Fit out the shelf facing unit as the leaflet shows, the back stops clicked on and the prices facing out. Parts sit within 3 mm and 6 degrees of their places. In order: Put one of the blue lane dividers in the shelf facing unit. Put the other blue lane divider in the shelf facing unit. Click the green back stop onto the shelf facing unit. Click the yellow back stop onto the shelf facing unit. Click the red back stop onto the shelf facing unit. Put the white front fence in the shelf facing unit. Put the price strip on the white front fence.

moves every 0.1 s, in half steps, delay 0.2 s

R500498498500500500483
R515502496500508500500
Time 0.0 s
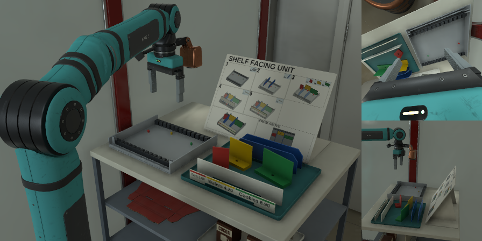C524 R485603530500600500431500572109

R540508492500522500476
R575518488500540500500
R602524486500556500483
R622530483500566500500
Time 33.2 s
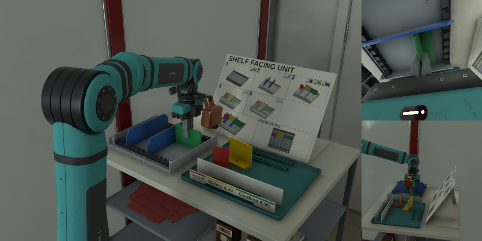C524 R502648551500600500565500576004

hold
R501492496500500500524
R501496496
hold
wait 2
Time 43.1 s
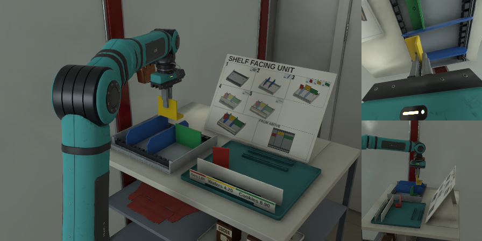C524 R484633572500600500435500424004

R500564498
R501550496
R499534496
R499528496500500500500
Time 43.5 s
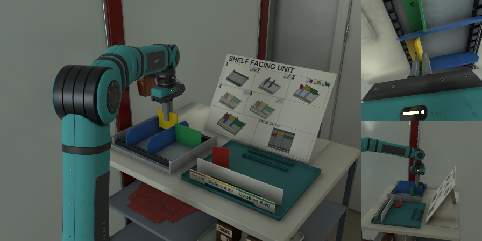C524 R484645572500600500435500424004

R498524498
R500522498
R500522498
hold
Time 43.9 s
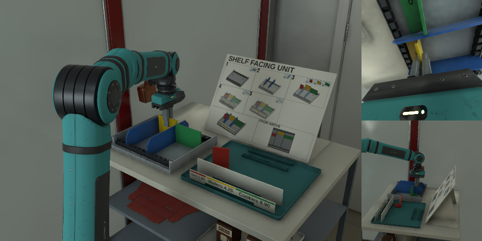C524 R484648572501600501435501424004

R500512498
R500504498
R500496498
R501490496
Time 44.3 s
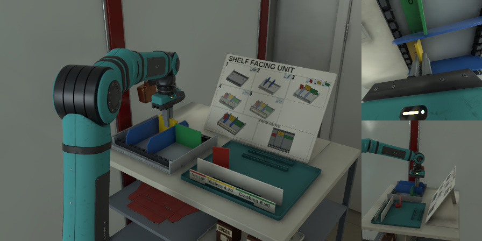C524 R484648572500600500435500424004

hold
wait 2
R501492496500500500524
R500496498
hold
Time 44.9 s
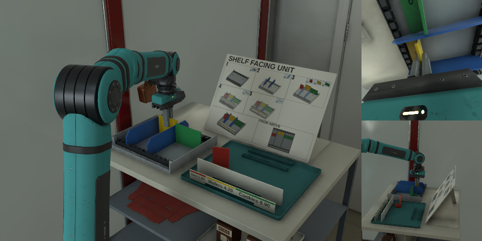C524 R484648572500600500435500424004

hold
hold
hold
hold
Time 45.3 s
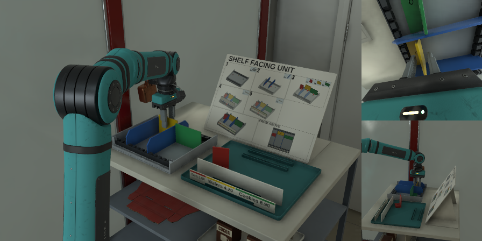C524 R484648572500600500435500424028

hold
R501474496
R503450492
R511430483500498498500
R519428471499494496500
R535434447495490493500
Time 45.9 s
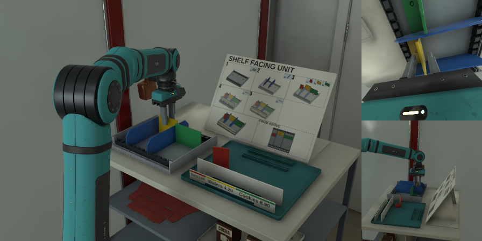C524 R485640571501600500435500424028

R551438423491486491500
R566450403490482486500
R574466392488478484500
R576480389488478484500
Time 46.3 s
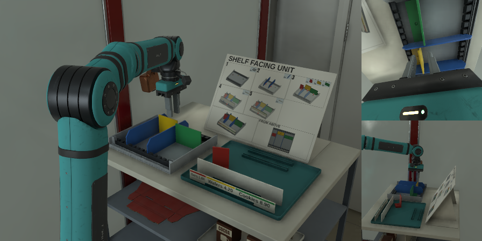C524 R492631561505600497441500419028

R579490387489478482500
R579496387491478482500
R579500387491478482500
R579506387491478482500
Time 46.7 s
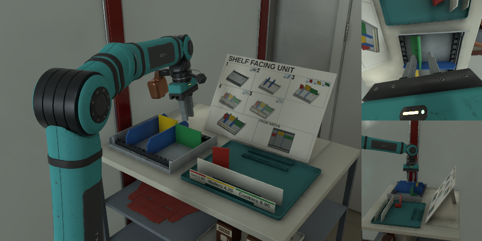C524 R505629542516598492452501412028

R578510389491478480500
R574516394493480481500
R563520407493482483500
R545522434496488489500
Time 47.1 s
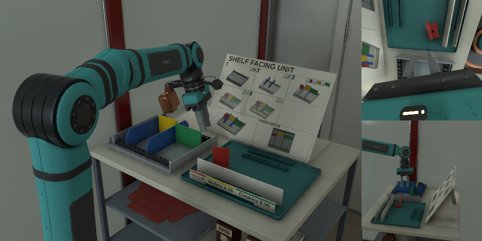C524 R520631522528595490465501406028

R527520460497492493500
hold
R503506492
hold
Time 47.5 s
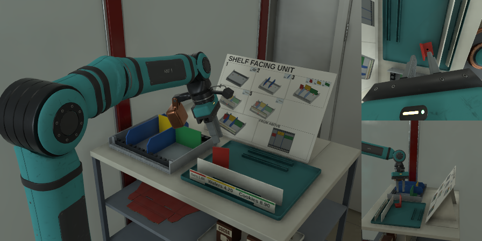C524 R525634515532594490470500405028

hold
hold
R500522500
R500548500
R498564500
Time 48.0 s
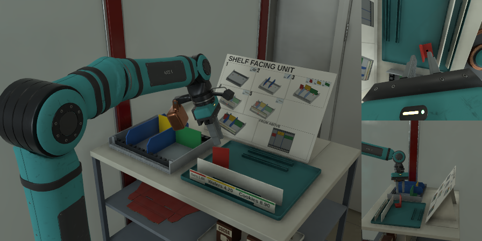C524 R525635515532594490470500405028

R498558498
R498538498
R500520498
hold
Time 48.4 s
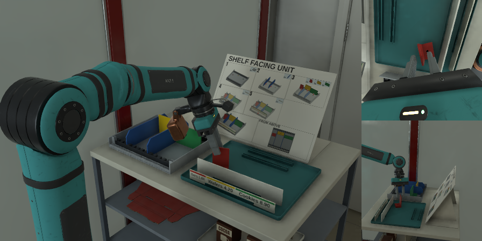C524 R525645515532594490470500405028

R498500498
R498498498500500500472
hold
hold
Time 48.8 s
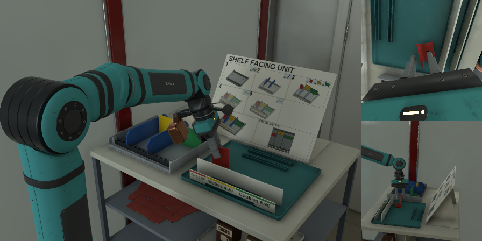C524 R525646515532594490470500405023

hold
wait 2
R500472498
R498444500500504500500
R491408505500514500500
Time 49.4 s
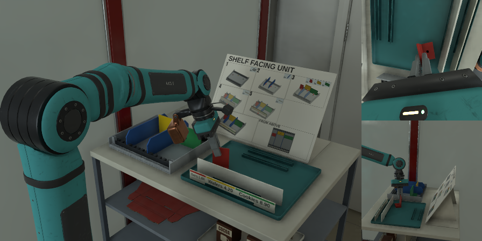C524 R525646515532594490470500405004

R482392513500530500500
R468390523500550500500
R458402532500568500500
R451420539498578500500
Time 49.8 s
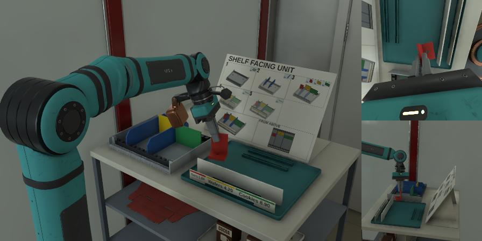C524 R522627518530594484452500412004

R449434540498582500500
R447448542498582500500
R445454542500584500500
R444462544500584500500
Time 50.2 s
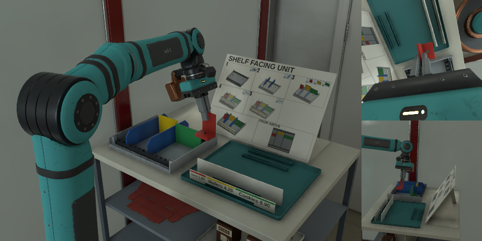C524 R513616525519594472417500444004

R444466544500582500500
R446470544500582502500
R446472544500582502500
R446474544500582502500
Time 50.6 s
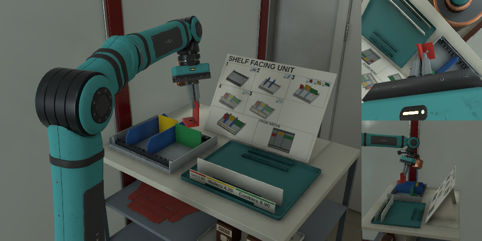C524 R505611532506594466401501484004

R446478546500582500500
R446480546500582500500
R446480546500582500500
R448482548502582502500
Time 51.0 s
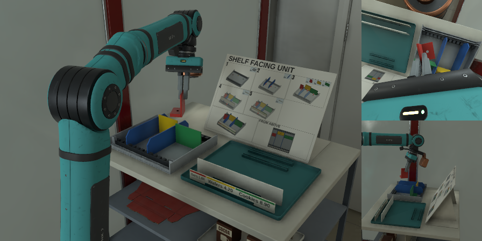C524 R496608540489594467406501533004

R448482548502582500500
R447486550502582500500
R447488550500584500500
R449492551500584502500
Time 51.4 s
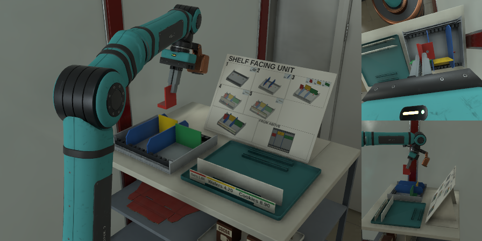C524 R485605550474594478437501577004

R451494551500582502500
R451498551502582502500
R451500551502582500500
R453506553502582500500
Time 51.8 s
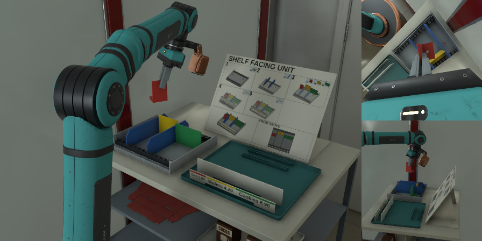C524 R477605560466594493481501598004

R453512553502582500500
R455524554502582500500
R456538550502582500500
R460560546500578500500
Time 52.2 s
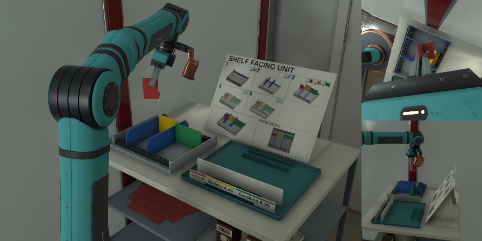C524 R469608569467594510529500596004

R465582541500568500500
R475592530500548500500
R485584516502528498500
R495556503502514498500
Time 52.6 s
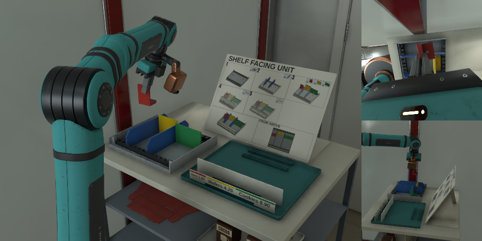C524 R464620576472594520561501580004

hold
hold
hold
hold
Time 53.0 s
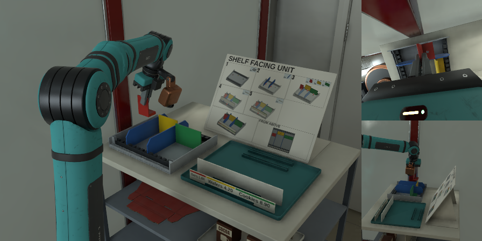C524 R463627577474594523565500576004

R500524498
R500552498498500498500
R500576498
R500578498
R501566496
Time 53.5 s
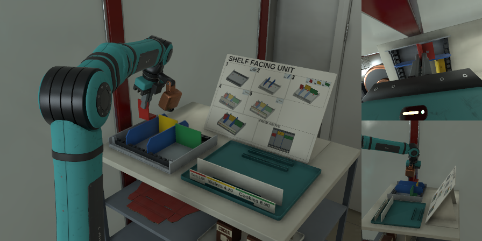C524 R463634577475594522565500576004

R501550496
R501534496
R500528498
R501526496
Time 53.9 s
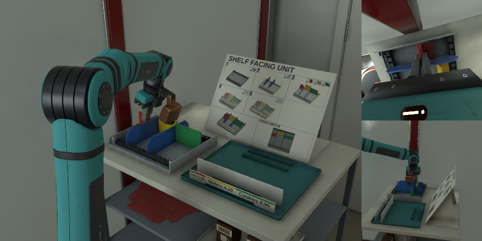C524 R463645577475594522565499576004

R501522496
R499522496
R499520496
R499512496
R499504496
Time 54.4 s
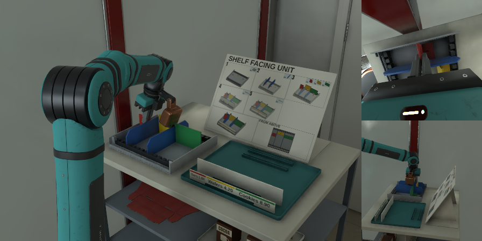C524 R463646577475594522565500576004

R499498496
R499492496
R499490496
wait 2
R501494496500500500524
R501498496
hold
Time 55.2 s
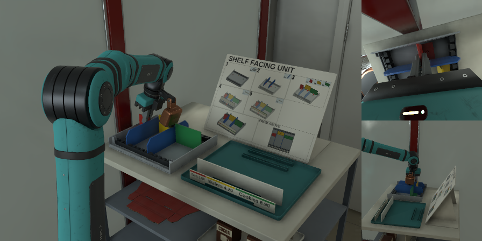C524 R463646577475594522565500576016

hold
hold
hold
hold
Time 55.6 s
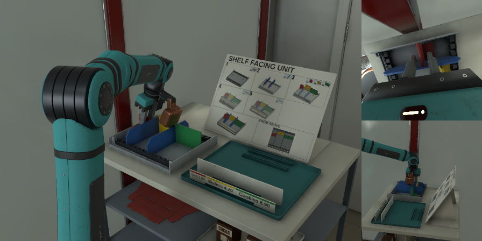C524 R463646577475594522565500576028

hold
R500474498
R501448494
R506418487498500498500
R516404476
R534406455497500495500
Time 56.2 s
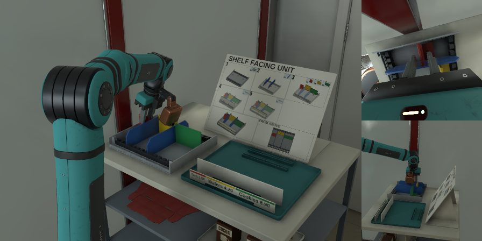C524 R463641577475594522565500576028

R551418435497500495500
R566436413495498493500
R576456403493498493500
R581472397491498491500
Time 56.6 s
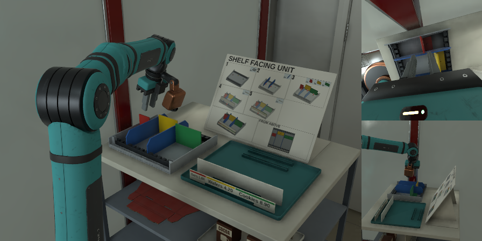C524 R469626569477595520565500576028

R584486394491500491500
R586494392491500491500
R586504392491500491500
R586508392491498491500
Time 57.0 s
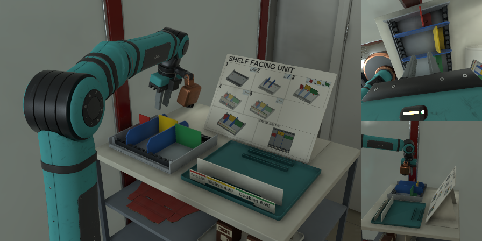C524 R483622552482597516565500576028

R584514392491498491500
R584514392491498491500
R584518394491500491500
R584518394492500489500
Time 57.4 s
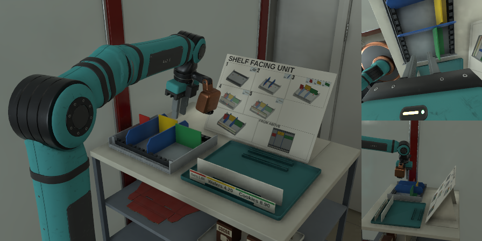C524 R498623534486598512564500577028

R584522394492500489500
R584522394492498489500
R584522394491498491500
R584524394491498491500
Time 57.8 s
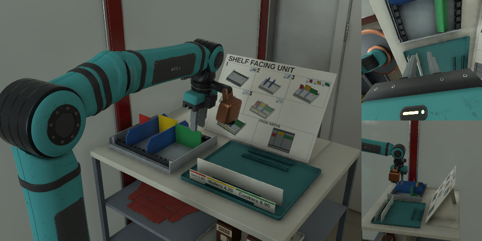C524 R514627514492599507564500577028

R583526396491500491500
R579530399492500489500
R571534408491500491500
R553532432
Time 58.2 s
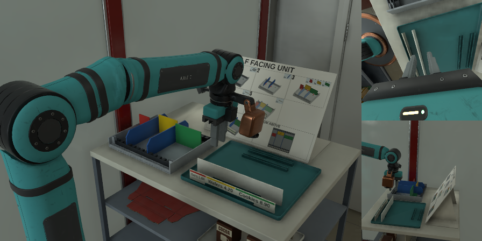C524 R528632497497600503563500577028

R533526457497500495500
R515516480
hold
hold
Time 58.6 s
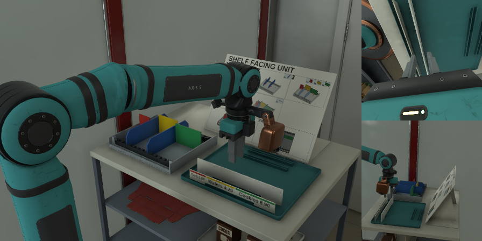C524 R535636488499600500563500577028

hold
hold
hold
R498500500
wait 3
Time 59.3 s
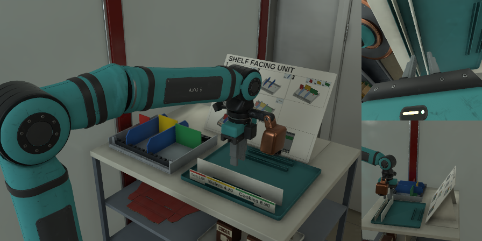C524 R535637487500600500563500577028

R498516500
R498536500
R498554500
R498560500
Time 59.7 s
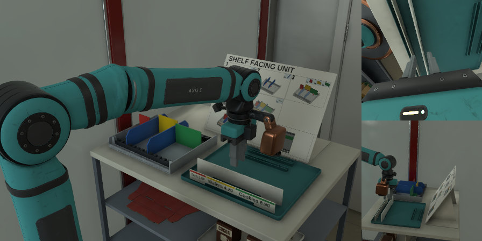C524 R535639488500600500563500577028

R498558500
R498554498
R498538498
R498520498
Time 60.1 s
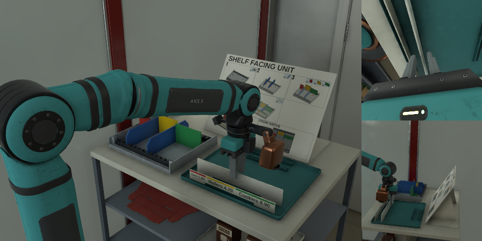C524 R535650488500600500563500577028

hold
R498500500
R500498500500500500472
hold
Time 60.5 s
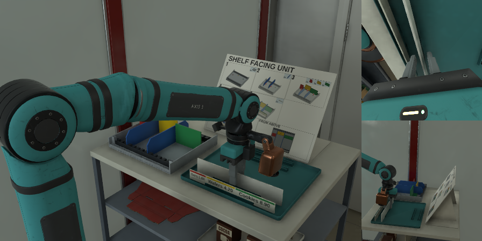C524 R535653488500600500563500577026

hold
hold
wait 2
R498476498
R498450500
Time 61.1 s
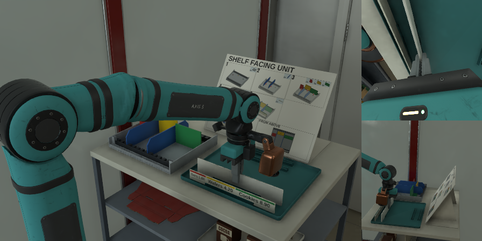C524 R535653488500600500563500577003

R491420503
R482404509
R460402524
R439408539
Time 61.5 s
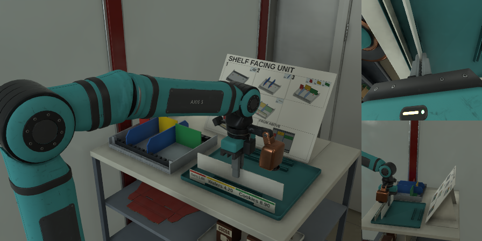C524 R534642488500600500563500577003

R414428555
R399446565
R387464571502500502500
R385476573
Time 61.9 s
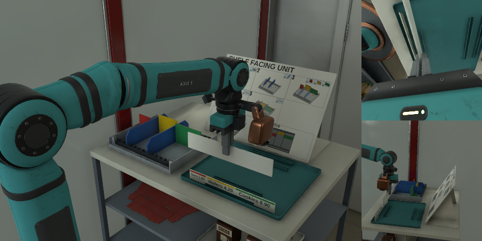C524 R524630495501600500563500577003

R383482574502502502500
R383486574
R381486574502502502500
R383488574
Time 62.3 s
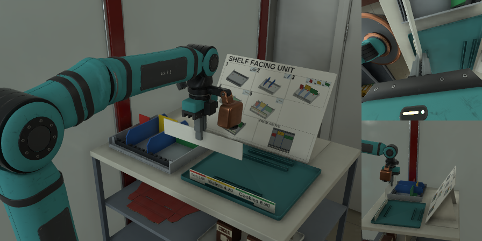C524 R503625509501600500564500577003

R383488576
R383488576501500504500
R381492576
R383496573
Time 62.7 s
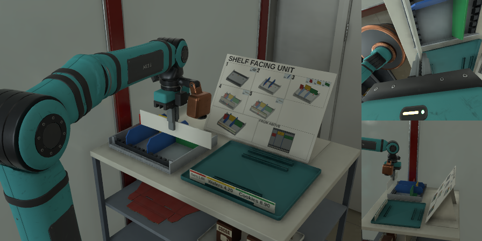C524 R485624520500600500565500576003

R397508563504500503500
R419522552
R449552530
R475578514
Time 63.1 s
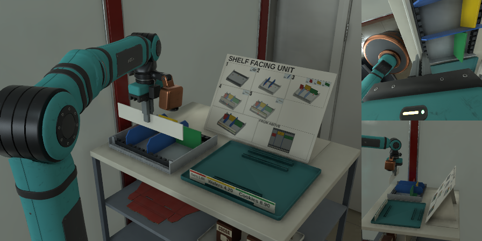C524 R466624533500600501565500576003

R491590503
R498580500
R500552498
hold
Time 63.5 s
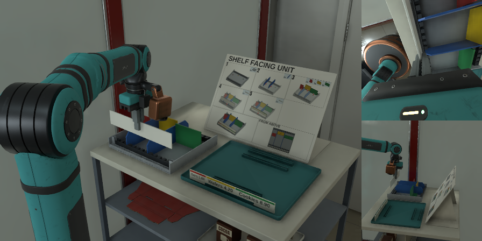C524 R462636536499600501565500576003

hold
hold
hold
hold
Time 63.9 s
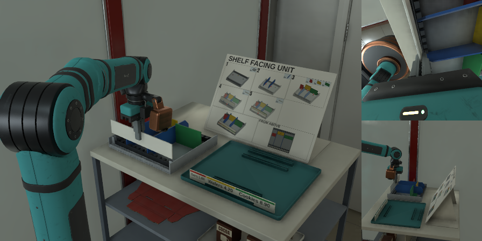C524 R462641536499600502565500576003

R501496496
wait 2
R501504496
R501512496
R503514496
R503512494
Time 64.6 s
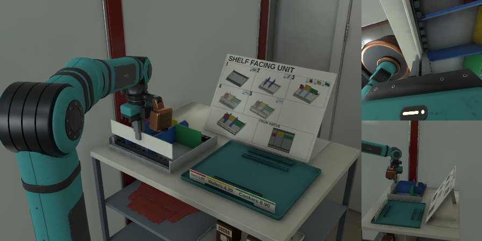C524 R462643535499600502565500576003

R503510494
R501514496500500500500
R500522498498500500500
R500530500496500497500
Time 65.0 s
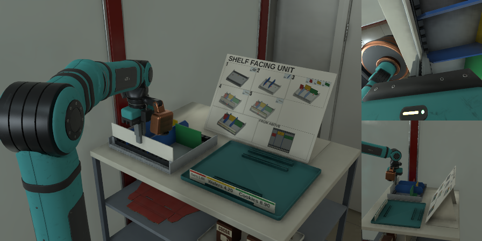C524 R462645535499600502565500576003

R498532498
R498530498498500498500
R498522498
R500514498
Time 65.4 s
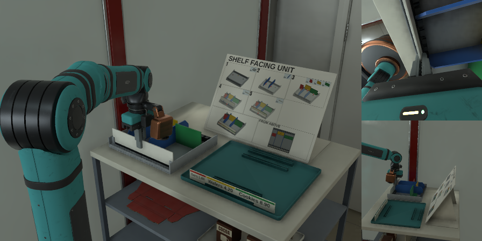C524 R462650535500600500565500576003

hold
hold
hold
hold
R500498498500500500525
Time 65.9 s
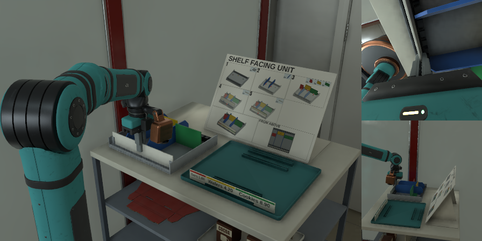C524 R462652535500600500565500576003

R501496496
hold
hold
hold
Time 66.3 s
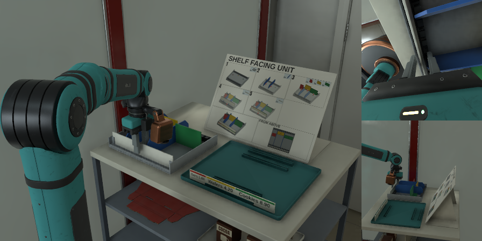C524 R462652535500600500565500576028

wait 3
R500472498
R501442496
R501408496
R503394492
